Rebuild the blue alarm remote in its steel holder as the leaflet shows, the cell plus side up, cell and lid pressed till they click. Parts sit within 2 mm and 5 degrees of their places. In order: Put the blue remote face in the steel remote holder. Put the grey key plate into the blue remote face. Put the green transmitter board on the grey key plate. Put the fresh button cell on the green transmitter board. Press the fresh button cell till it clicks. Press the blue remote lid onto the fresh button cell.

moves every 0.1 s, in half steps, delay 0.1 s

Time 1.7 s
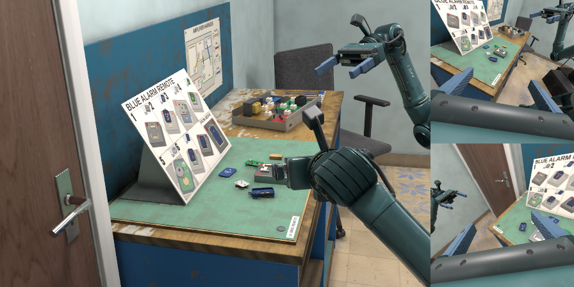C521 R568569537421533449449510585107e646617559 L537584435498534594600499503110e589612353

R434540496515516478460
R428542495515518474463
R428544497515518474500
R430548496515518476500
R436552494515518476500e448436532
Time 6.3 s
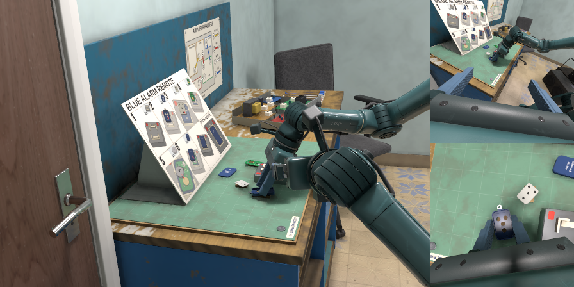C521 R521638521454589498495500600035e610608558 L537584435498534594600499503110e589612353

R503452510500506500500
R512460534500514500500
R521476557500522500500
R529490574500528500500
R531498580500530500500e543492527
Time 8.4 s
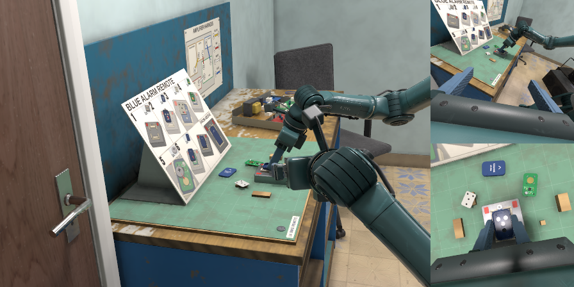C521 R531633548456589514530500595035e623603568 L537584435498534594600499503110e589612353

hold
hold
hold
hold
R500500500500500500509
hold
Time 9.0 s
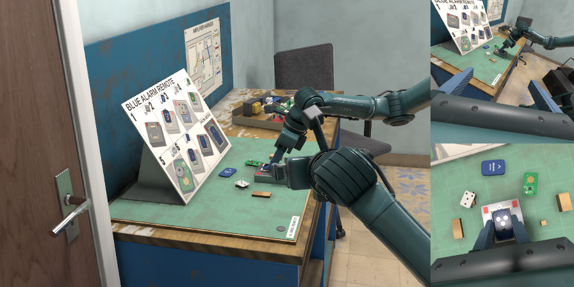C521 R531634548456589514530500595035e623603568 L537584435498534594600499503110e589612353

hold
hold
hold
hold
R500490500
R500480500
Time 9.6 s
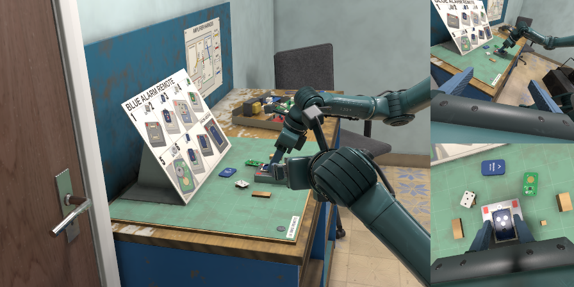C521 R531633548456589514530500595044e623603568 L537584435498534594600499503110e589612353

R500472500
R498466500500502500500
R489468495500512500500
R477476489502522502500
R466492484502528502500
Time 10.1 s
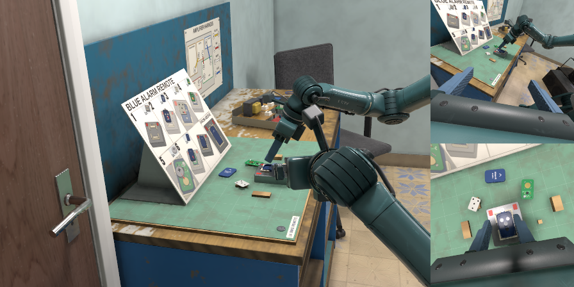C521 R529626547457589516536500593044e620602568 L537584435498534594600499503110e589612354

R458504481502532502500e442508463
R452510478502536502500e439492469
R452510476502536504500e439482473
R452512478503534504500e439478471
R454512478504534502500e439476469
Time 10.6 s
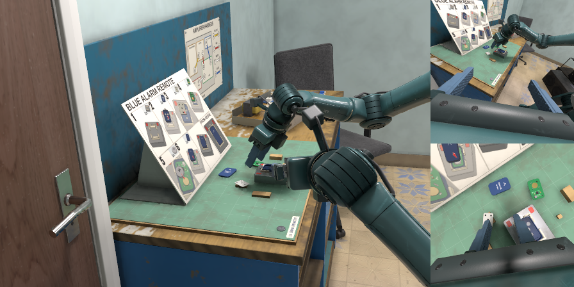C521 R516628541463587533566500575044e600600557 L537584435498534594600499503110e589612353

R460514481502530502500e445478467
R466518484502524502500e459484471
R479520491500514502500e478490483
R492522497e495496495
R500516500e502500502
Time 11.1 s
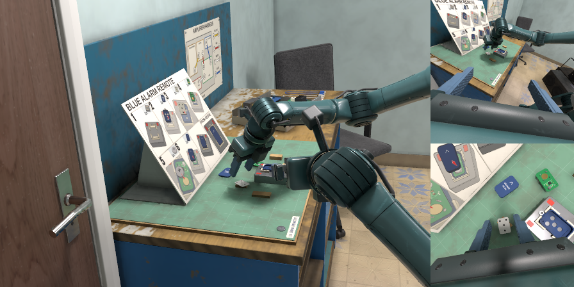C521 R508632537469586540579500561044e591597551 L537584435498534594600499503110e589612353

R502506500500500500500
hold
hold
R500512498500500500492e500494504
R500526496e499492506
R500526498e500494504
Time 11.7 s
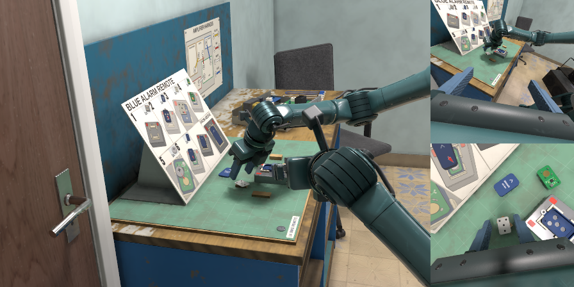C521 R508636537469586540579500561039e591596552 L537584435498534594600499503110e589612354

R500518500e500494504
R500510500
hold
hold
hold
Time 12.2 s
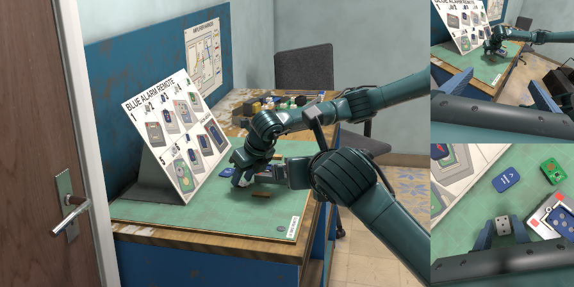C521 R508639537469586540579500561036e591595552 L537584435498534594600499503110e589612354

R500500500500500500488
hold
hold
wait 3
R500488500
R500476500
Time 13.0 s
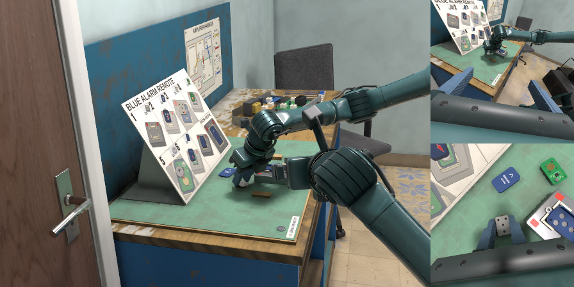C521 R508639537469586540579500561026e591595552 L537584435498534594600499503110e589612354

R504458502500496500500
R509448505500490500500
R523460511500480500500
R532480516500470500500
R542494521498466500500
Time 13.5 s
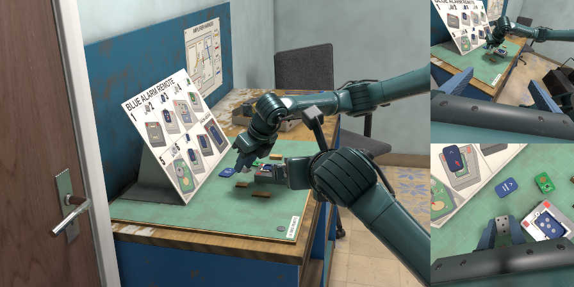C521 R511629538466586538574500567026e594591557 L537584435498534594600499503110e589612354

R546500524498466500500
R548502524500464498500
R548500524500464498500
R546500524498466500500
R540504521498468500500
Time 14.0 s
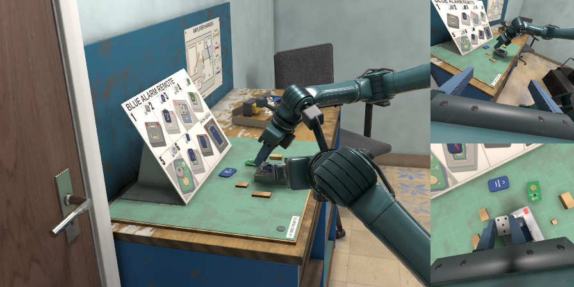C521 R525628545454586522544500590026e616585575 L537584435498534594600499503110e589612354

R531512514500478500500
R521518509500488500500
R509514505
R504508502
R500504502
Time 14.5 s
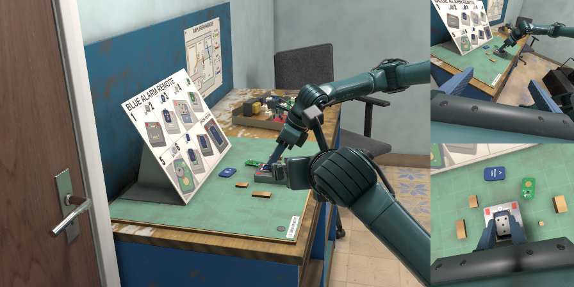C521 R531631548451586515530500595026e623582578 L537584435498534594600499503110e589612354

hold
hold
hold
R498502498
R496506498500498500500
R498506498
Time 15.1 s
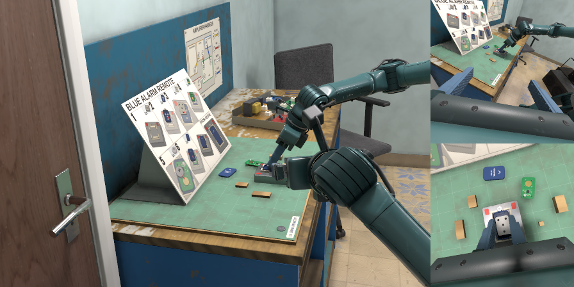C521 R530632548451586515530500595026e623583578 L537584435498534594600499503110e589612354

R500504498
hold
hold
hold
R500500500500500500506
hold
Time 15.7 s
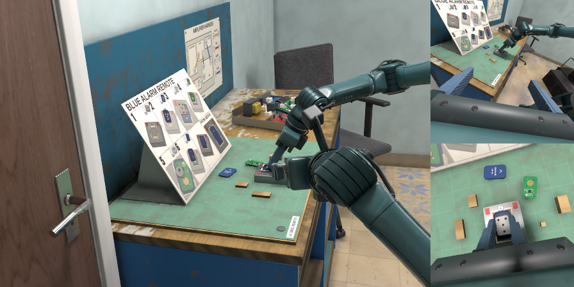C521 R530632548451586515529500596026e623583578 L537584435498534594600499503110e589612354

hold
hold
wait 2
R500492500500500500515
R500482500
R500472502
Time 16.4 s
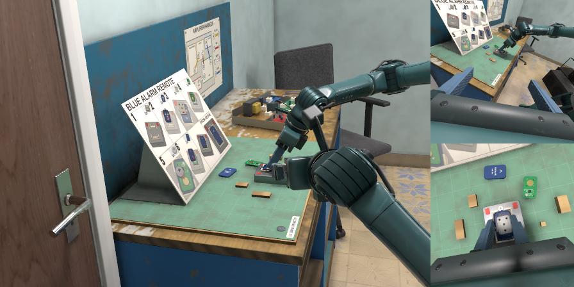C521 R530631548451586515529500596038e622583578 L537584435498534594600499503110e589612354

R498466502500496498500
R495468507499474494500
R494476513499450490500
R494486515503438490500
R494496513505436491500
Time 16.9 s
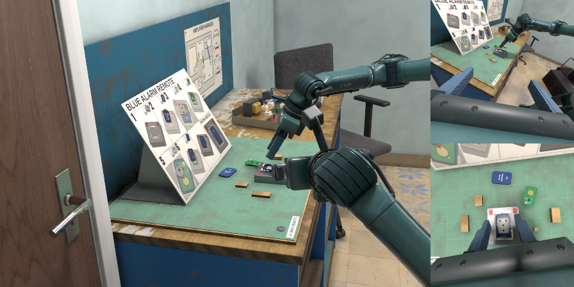C521 R530624549453588505510499600047e624579579 L537584435498534594600499503110e589612354

R492502513505436489500
R492504515507436489500
R492504517507436489500
R492506519507438489500
R492506519507436489500
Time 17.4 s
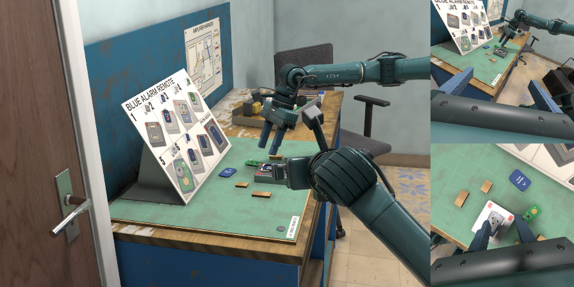C521 R528624554466593485450496586047e620578578 L537584435498534594600499503110e589612354

R492506519507436489500
R492506519507436489500
R492506519507436491500
R492506519509436495500
R491506521512436499500
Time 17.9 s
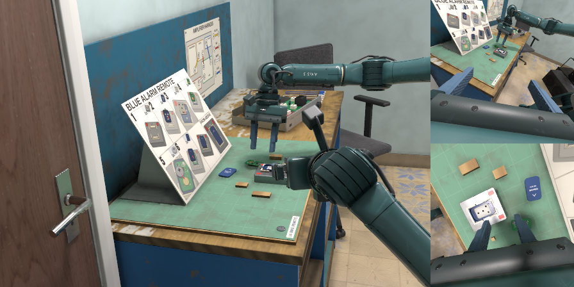C521 R525626559488597477409499541047e607579573 L537584435498534594600499503110e589612354

R493506521514436502500
R492504519514436504500
R492504519512436503500
R492506519512438503500
R492506517514438504500
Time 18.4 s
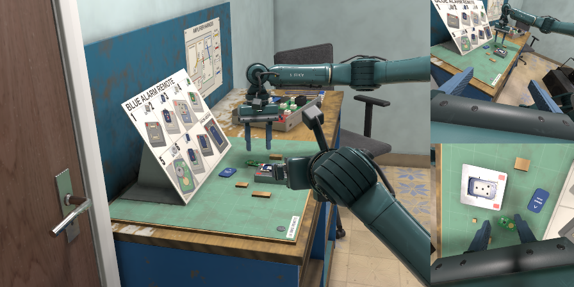C521 R523627565500599485403496475047e598577567 L537584435498534594600499503110e589612353

R494506517514436504500
R494506517512436503500
R494508513512438503500
R492516515510448503500
R492524517508464503500
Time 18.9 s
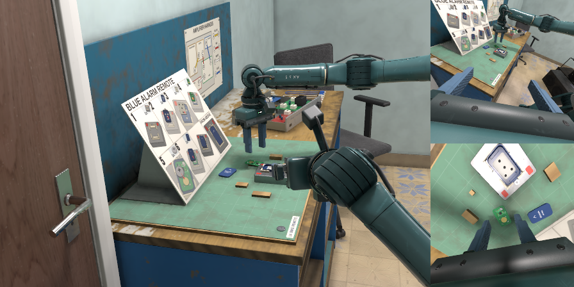C521 R521629569501600497431498428047e596576566 L537584435498534594600499503110e589612354

R495528509504482502500
R500526504
R502516500500500500500
hold
hold
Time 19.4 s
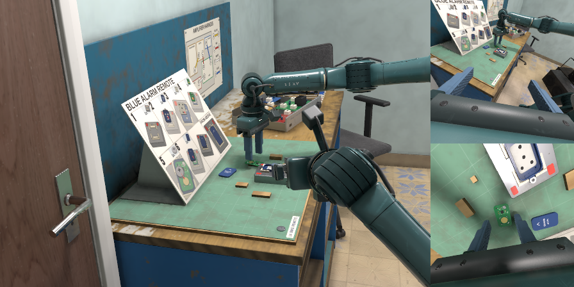C521 R520635571500600500444500417047e596578565 L537584435498534594600499503110e589612354

hold
R500514498500498500493
R500526496
R500526496
R500520498
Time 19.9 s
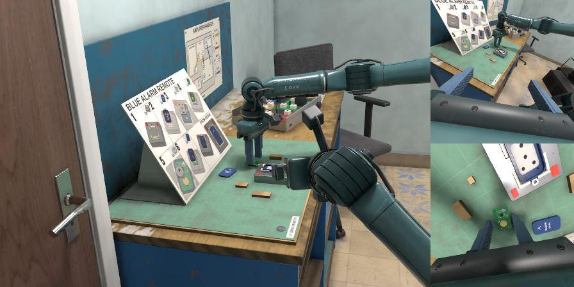C521 R520639570500600500445500417040e596579565 L537584435498534594600499503110e589612354

R500512500
hold
hold
hold
R500498500500500500488
hold
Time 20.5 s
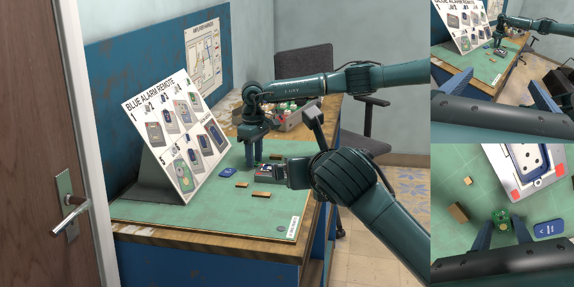C521 R520641570500600500445500417036e595580564 L537584435498534594600499503110e589612354

hold
hold
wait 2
R500490500
R500476500500502500500
R500456498500514500500
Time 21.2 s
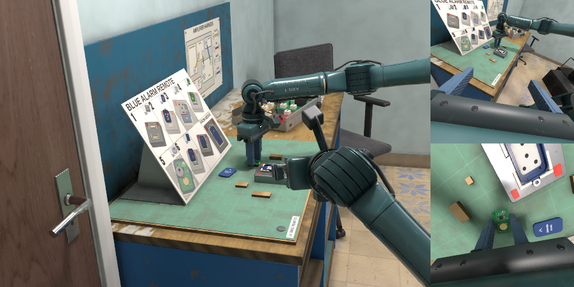C521 R520639570500600500445500417031e595580565 L537584435498534594600499503110e589612354

R501444494500530500500
R505454489500546500500
R510474485500558500500
R508486485500562500500
R508494485500564500500
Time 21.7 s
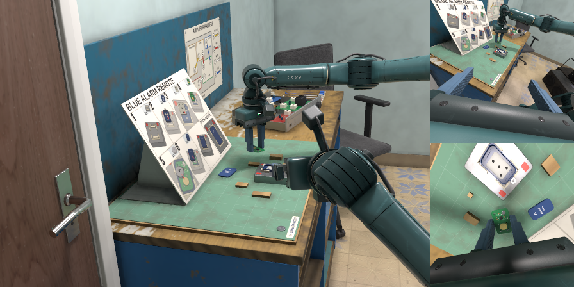C521 R522628568500600500417500444031e597576567 L537584435498534594600499503110e589612354

R508498485500564500500
R508500483498564500500
R508500481498564500500
R510500481500564500500
R510500481500564500500
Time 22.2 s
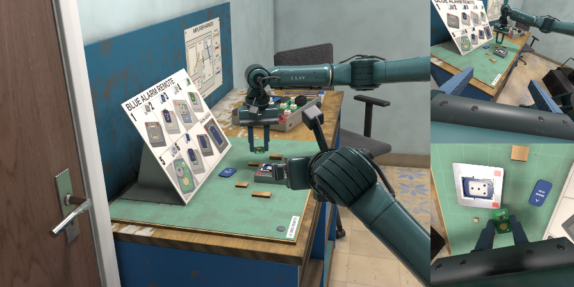C521 R524628563500600500400500503031e599577568 L537584435498534594600499503110e589612354

R510500481500564500500
R510500481500564500500
R510500481500564500500
R510500481500564500500
R508500481500564500500
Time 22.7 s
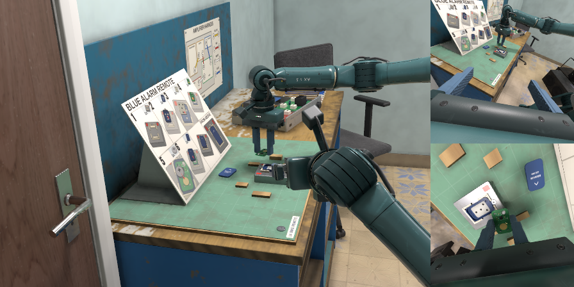C521 R527628558500600500421500561031e601579569 L537584435498534594600499503110e589612354

R508500481500564500500
R510500481500564500500
R510500481500564500500
R508500483500564500500
R508502483500564500500
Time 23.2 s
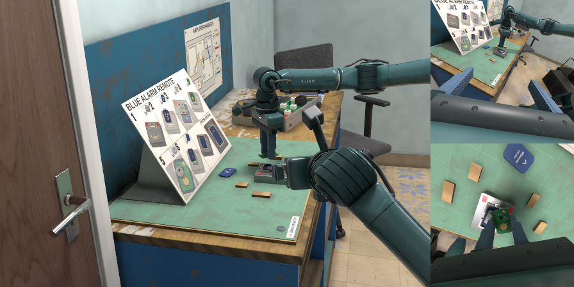C521 R529628553500600500470500596031e603580570 L537584435498534594600499503110e589612354

R508502483500564500500
R508502487500564500500
R505504489500560500500
R505516489500536500500
R506526487500512500500
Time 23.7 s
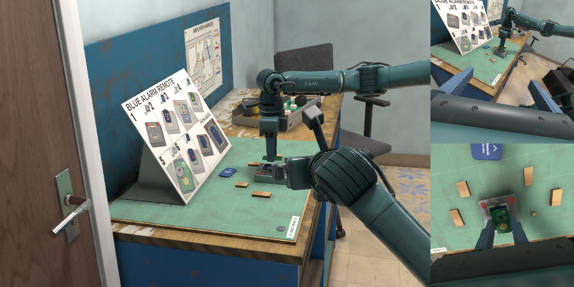C521 R532629548500600500529500596031e604583569 L537584435498534594600499503110e589612354

R505522493
R502512498
R500504500
hold
hold
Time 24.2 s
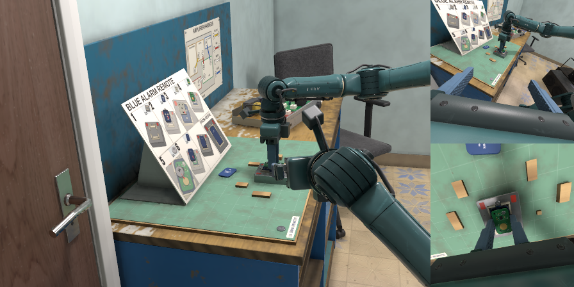C521 R532633547500600500530500595031e605584569 L537584435498534594600499503110e589612354

R498502500
R498504500
R500506500
hold
R500502500
hold
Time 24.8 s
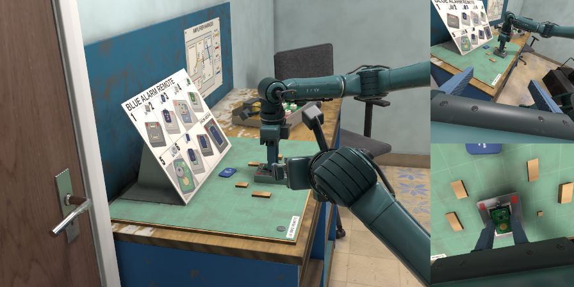C521 R532634547500600500530500595031e604585569 L537584435498534594600499503110e589612354

hold
R500500500500500500506
hold
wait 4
R500492500
R500482500
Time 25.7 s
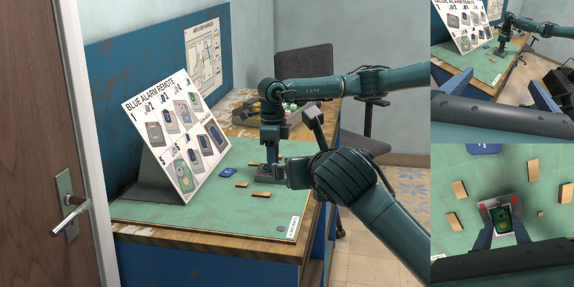C521 R532634547500600500530500595037e604585569 L537584435498534594600499503110e589612354

R500470500
R500464496
R499468476501498506500
R494476451503494512500
R493490425506492517500
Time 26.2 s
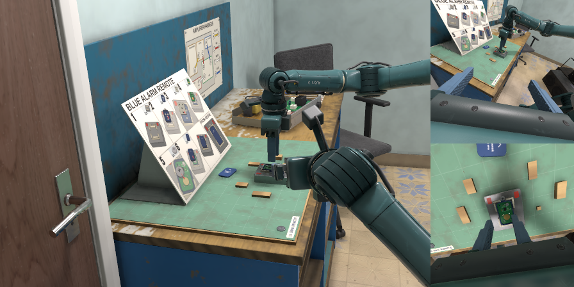C521 R532626544497600500529501596037e604582570 L537584435498534594600499503110e589612354

R491502404506492519500
R492508400504492519500
R492508398504490519500
R492508398504492519500
R492510398504492519500
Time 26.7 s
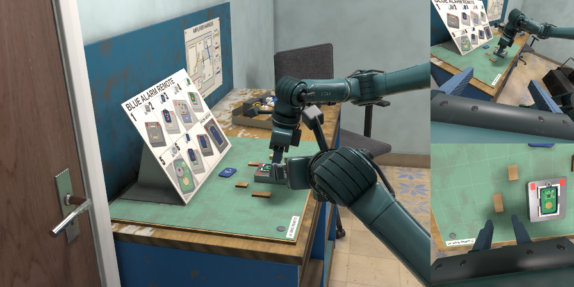C521 R529626514477597505520500598037e597588562 L537584435498534594600499503110e589612354

R492510400504492519500
R492508400502492518500
R492510398502490518500
R493512403504490521500
R494518419502492516500
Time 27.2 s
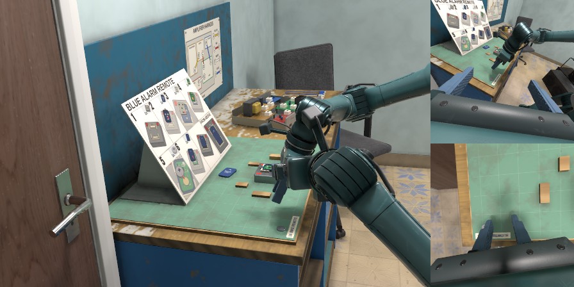C521 R528629489461592505513500599037e589593551 L537584435498534594600499503110e589612354

R495526439501496508500
R498530468
R499526490500500502500
R500516500
hold
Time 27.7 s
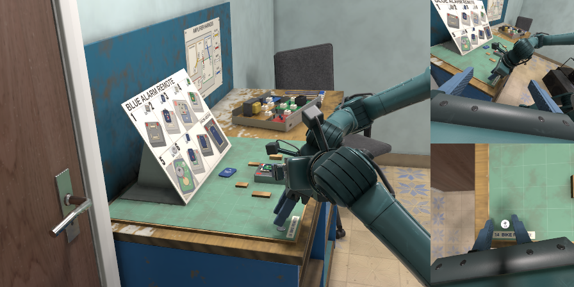C521 R527635478455589505511500599037e585598542 L537584435498534594600499503110e589612353

hold
hold
R502514502500498500492
R502526504
R502526504
R502520502
